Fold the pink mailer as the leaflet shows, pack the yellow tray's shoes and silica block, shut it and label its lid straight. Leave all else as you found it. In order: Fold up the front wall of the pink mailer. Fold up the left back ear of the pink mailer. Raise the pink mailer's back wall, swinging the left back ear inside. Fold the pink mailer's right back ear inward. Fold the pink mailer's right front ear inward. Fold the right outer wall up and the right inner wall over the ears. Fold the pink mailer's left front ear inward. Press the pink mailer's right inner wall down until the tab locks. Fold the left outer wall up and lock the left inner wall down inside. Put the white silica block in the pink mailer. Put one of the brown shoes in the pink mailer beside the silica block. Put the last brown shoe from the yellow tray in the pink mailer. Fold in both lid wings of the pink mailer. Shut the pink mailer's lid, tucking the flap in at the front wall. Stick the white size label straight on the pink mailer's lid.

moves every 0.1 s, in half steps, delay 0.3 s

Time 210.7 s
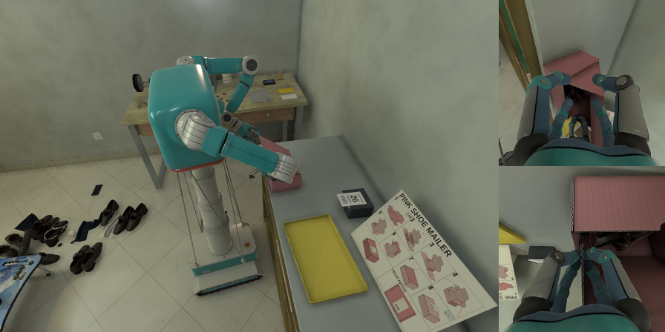C542 R518725475566574513538451579003t500492623i508500622m500508622r492500623e516654413 L493710538576563484549461578045t500529623i530500623m500471623r470500623e487622579

Ri489497493r510497494 L518456437484522487500e475514545
Ri489497493r510497494 L520478410488518489500t500495500i495500500m500504500r505500500e489542519
Rt500510493i489497494r510497495 L517492407490514492500e495560496
Ri489497494m501489494r510497495 L513498415492510496500t500495500i495500500m500504500r505500500e508546476
Ri489497494m501489494r510497495 L511500423496506498500t500495500i495500500m500504500r505500500
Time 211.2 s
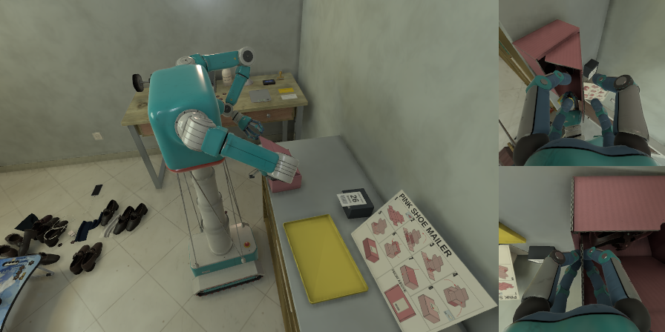C542 R518725475566574513538451579003t500492623i508500622m500508622r492500622e516654413 L498698524578550462559464572042t500527623i528500623m500472623r472500623e481621592

Ri489497494m501489494r510497495 L512498432t500499500i498500500m500501500r502500500
Ri489497494r510497495 L509498441t500495498i493500497m500506498r507500497
Ri489497494m501489494r510497495 L505498453t500499500i499500500m500501500r501500500
Ri489497494m501489494r510497495 L502498474t500496499i495500499m500505499r506500499
Ri489497494r510497495 Lt500494498i492500497m500508497r508500497
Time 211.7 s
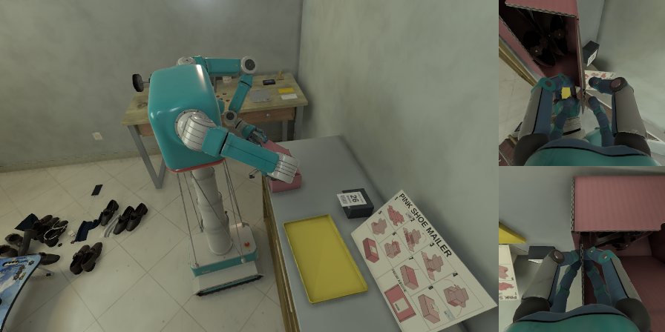C542 R518725475566574513538451579003t500492622i508500622m500508622r492500622e516654413 L501699506577548458561464571033t500523623i523500623m500476623r477500623e484630582

Ri489497494r510497495 Lt500501501i501500501m500500501r499500501
Ri489497494r510497495 Lt500503501r497500501
Ri489497494r510497495
Rt500509495i490498494m501490495r509498495 Lt500499501i500500501m500499501r500500501
Rt500504498i495499498m500496498r504499498 Lt500495500i496500500m500504500r504500500
